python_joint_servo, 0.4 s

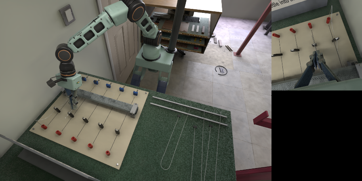R joints 6 38 -31 79 37 52 132, 641 -249 53, 36 0 -93, 1 -100 0, 0. Torso joints 236. Base. Camera 873 201 644, -58 -23 -78, -35 94 -2
arm.servo_j([0.111, 0.666, -0.538, 1.385, 0.640, 0.914, 2.303])
arm.gripper.move(0.000)
torso.move(0.236)
base.move(0.000, 0.000, 0.000)

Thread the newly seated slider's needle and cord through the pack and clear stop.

arm.servo_j([0.113, 0.766, -0.560, 1.189, 0.592, 1.063, 2.406])
